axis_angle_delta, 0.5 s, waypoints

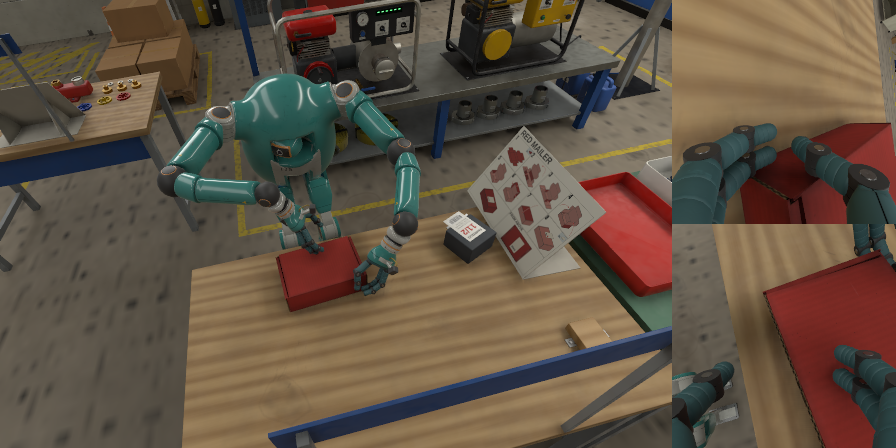R 533 -3 911, 12 51 -85, 96 -28 -3, 89, tips 0 -54 146, 12 52 147, -12 52 147. L 725 83 854, 27 -65 -71, -18 -75 63, 12, tips 0 15 145, 12 -14 146, -12 -14 147. Base. Camera 1319 -78 1812, -67 12 -73, 25 96 -8

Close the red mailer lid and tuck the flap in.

right position: -0.1 0.0 -1.0; rotation: -0.31 -0.95 -0.03 0.1; gripper: 8.9; thumb: 0.0 0.0 0.0; index: 0.0 0.0 0.0; middle: 0.0 0.1 0.0
left position: 0.0 0.0 0.0; gripper: 1.2; thumb: 0.0 0.1 0.1; index: 0.0 0.0 0.0; middle: 0.0 0.0 0.0
base: 0.1 0.0 0.0
